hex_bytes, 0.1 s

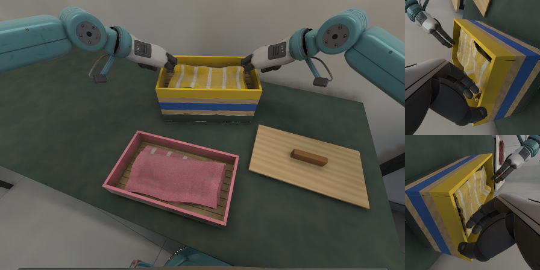R 167 315 467, 3 77 64, -100 1 3, 28, tips 15 25 124, 21 68 125, 4 68 126. L -128 315 475, 2 77 64, -100 0 2, 28, tips 15 -26 124, 21 -68 125, 4 -69 125. Base. Head 0 55. Camera 468, 0 82 57, 100 0 0

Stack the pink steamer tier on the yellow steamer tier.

7B27FC7A7800800800B558008008008008008008008008007AD8067A0800800800B54800800800800800800800800800800800800800800
